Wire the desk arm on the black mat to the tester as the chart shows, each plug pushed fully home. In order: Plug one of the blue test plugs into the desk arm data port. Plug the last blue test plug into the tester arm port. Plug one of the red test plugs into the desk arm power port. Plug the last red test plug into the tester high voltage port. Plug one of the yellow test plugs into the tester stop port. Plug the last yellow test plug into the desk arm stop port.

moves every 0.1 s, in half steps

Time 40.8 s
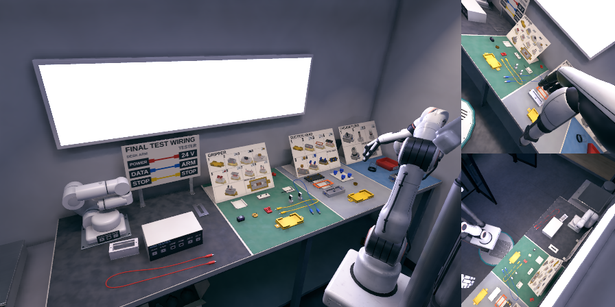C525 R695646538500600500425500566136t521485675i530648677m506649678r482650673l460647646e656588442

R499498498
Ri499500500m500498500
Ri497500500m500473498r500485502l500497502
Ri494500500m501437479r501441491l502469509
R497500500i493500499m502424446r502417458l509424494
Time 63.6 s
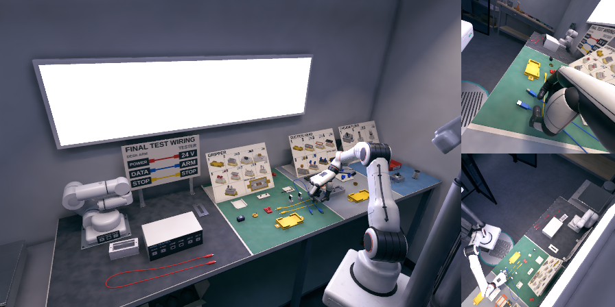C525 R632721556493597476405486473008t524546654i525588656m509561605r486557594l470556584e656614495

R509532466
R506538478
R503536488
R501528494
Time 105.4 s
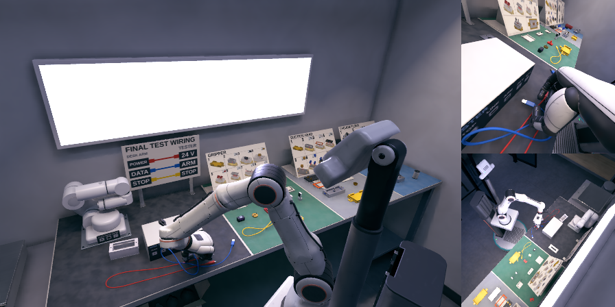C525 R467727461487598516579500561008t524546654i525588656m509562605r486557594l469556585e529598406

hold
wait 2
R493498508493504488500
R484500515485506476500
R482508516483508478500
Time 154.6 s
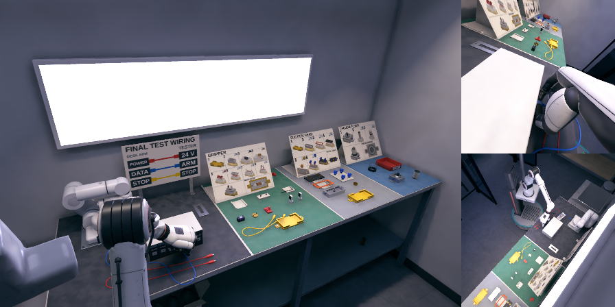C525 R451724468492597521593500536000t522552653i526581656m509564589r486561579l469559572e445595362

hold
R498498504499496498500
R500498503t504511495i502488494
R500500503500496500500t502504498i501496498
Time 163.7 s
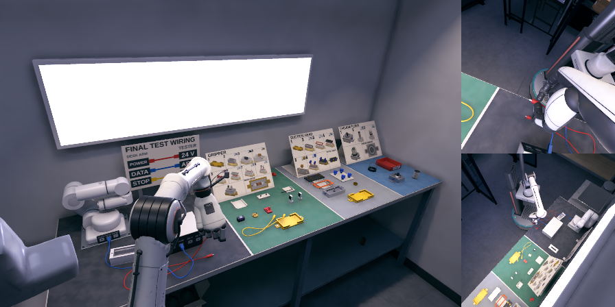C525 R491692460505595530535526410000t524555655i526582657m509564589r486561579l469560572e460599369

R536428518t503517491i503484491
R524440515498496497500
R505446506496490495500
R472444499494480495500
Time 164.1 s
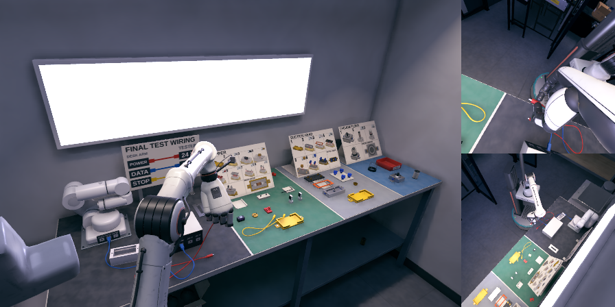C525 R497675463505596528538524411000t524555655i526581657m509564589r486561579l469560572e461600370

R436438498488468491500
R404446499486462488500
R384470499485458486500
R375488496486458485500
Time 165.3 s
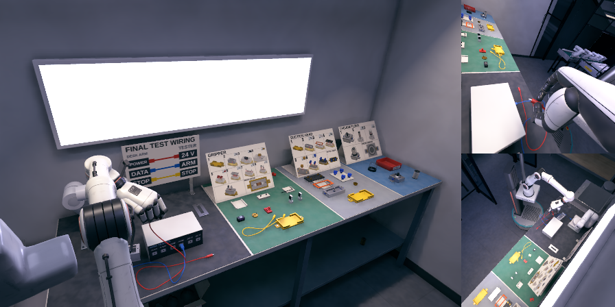C525 R425675460519597514595486471000t524555655i526581657m509564589r486561579l469560572e430601367

R386548495499466488500
R388554497500464487500
R390558497500464487500
R391562494502466489500
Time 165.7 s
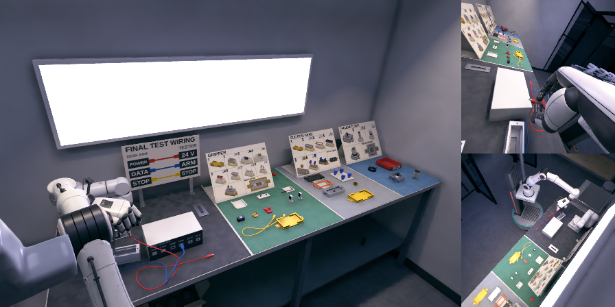C525 R400687459526595518597474497000t524555655i526581657m509564589r486561579l469560572e416608368

R396566498504466489500
R399572498504464489500
R406578501504464489500
R415580503504466489500
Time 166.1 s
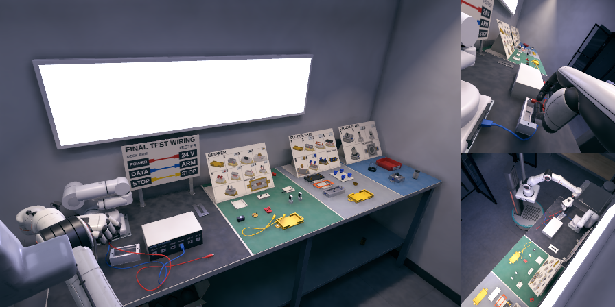C525 R377703459530591528591464521000t525555655i526581657m509564589r486561579l469560572e403618368

R432580506506470491500
R453570508505474494500
R473558508505480496500
R488538507503486500500
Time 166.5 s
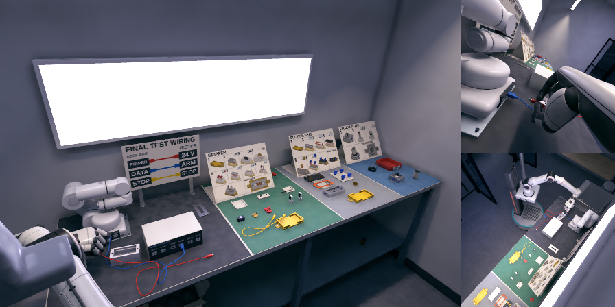C525 R366717461531588535583457535000t525555655i526581657m509564589r486561579l469560572e394627368

R498518507
R502504503501498502500
Rt502515492i503486493
R503500500t501511494i502490495m500500499r499501499l500500499
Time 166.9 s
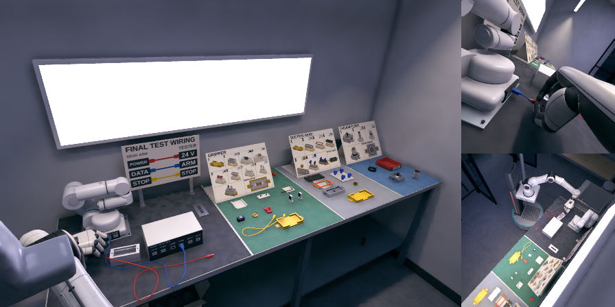C525 R365721462530588538581456539000t525555655i526581657m509564589r486561579l469560572e394628368

Rt501508496i501493497
hold
Rl501500500
hold
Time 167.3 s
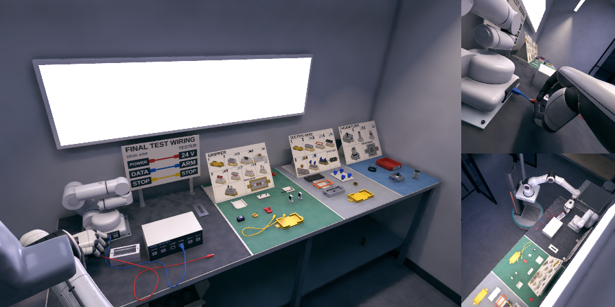C525 R365722462530588538581456539000t524555655i526581657m509564588r485562579l468560571e394628368

R504496499
hold
R503498500
hold
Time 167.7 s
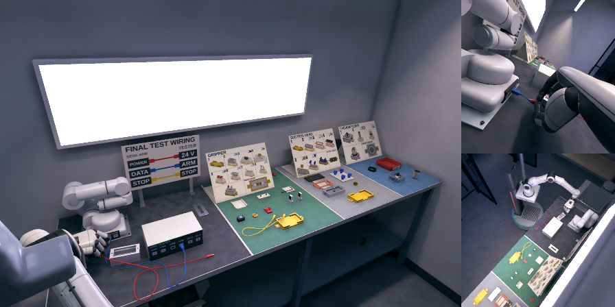C525 R365721462529588538581456539000t524555655i526581657m509564588r485562579l468560571e394627368

hold
hold
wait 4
R499504506
R497510512501498502500
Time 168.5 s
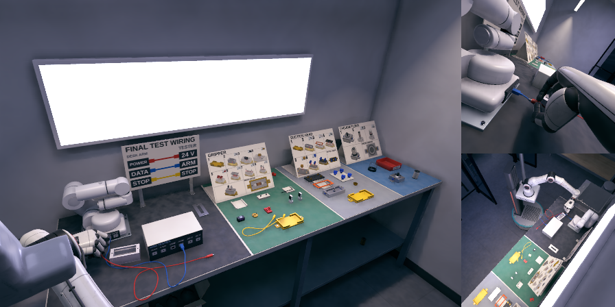C525 R365721462529588538581456538000t524555655i526581657m509564588r485562579l468560571e394628368

R494516522
R490516527502500503500
R489514528i502492496m500500501l501500501
R489508526503498500500t501510494i502491495
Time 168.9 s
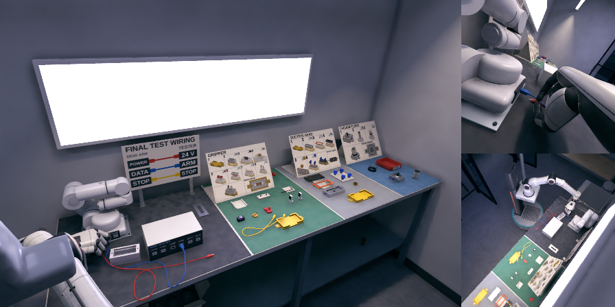C525 R362726468528588539582457538000t524555655i526581657m509564588r485562579l468560572e392634371

R490504523t501512493i502489494
R492500519t501511494i501490494
R495498516t501508496i501492496m500500499
R495498516i501493496
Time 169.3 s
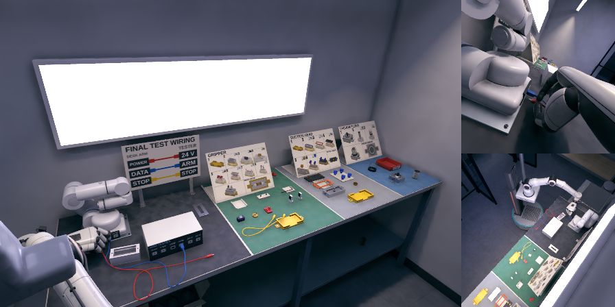C525 R360726473528587540581456539000t524555655i526581657m509564589r485562579l469560572e391638374

R495498514
R496498511
R496498508m500500501
R498500507501500502500
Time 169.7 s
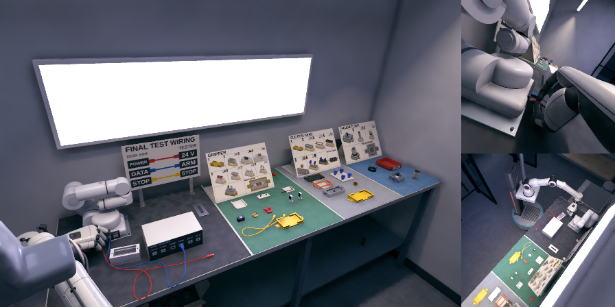C525 R359726475528587540581456539000t524555655i526581657m509564588r485562579l469560572e390641375

hold
Rt502509495i502491495
Rt502511495i502490495
Rt502513494i502488494
Rt502515492i503486492
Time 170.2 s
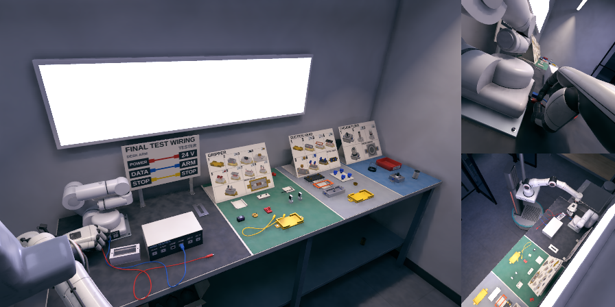C525 R359726476528587540582457538000t524555655i526581657m509564589r485562579l469560572e390641375

R499498506t502517491i503484491
R499498508
R500500510
R500498510
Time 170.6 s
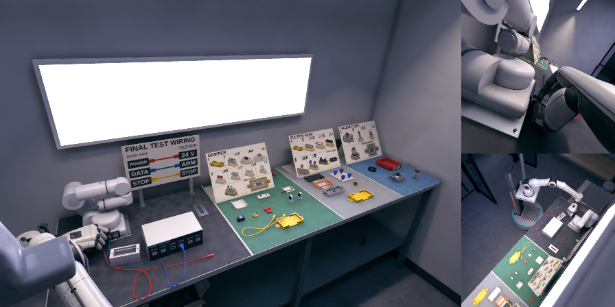C525 R358727477528587540582457538000t522556654i526582657m509564589r485562579l469560572e390642375

R496496508
R492494506
R493496508
R497500510t506515492
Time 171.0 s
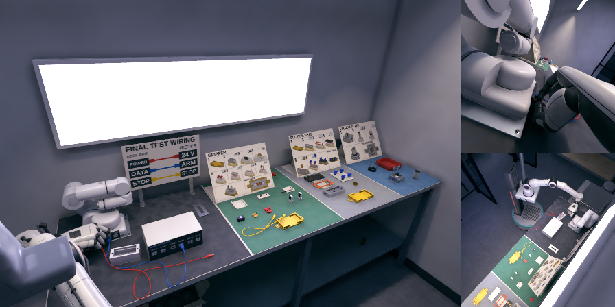C525 R358726478528587540582457538000t522557654i526582657m509564589r485562579l469560572e389644376

R499500508
hold
hold
R498498507
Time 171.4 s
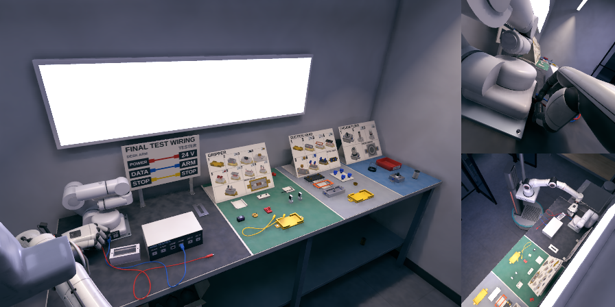C525 R357726478528587540582457538000t522557654i526582657m509564589r485562579l469560572e389644376

R496498508
R497496510
hold
hold
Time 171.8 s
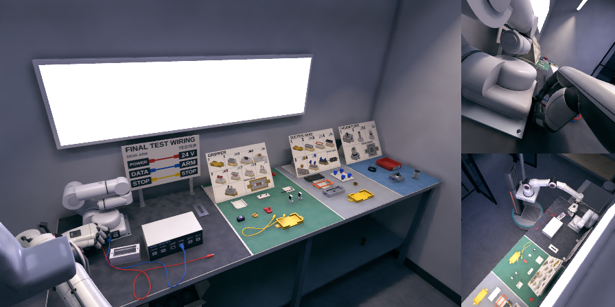C525 R357726478528587540582457538000t522557654i526582657m509564589r485562579l469560572e389645376

hold
R500496503
R501496502t504511494i503488493
Rt501504498i501496498
Rt500499500i500501500l500500501
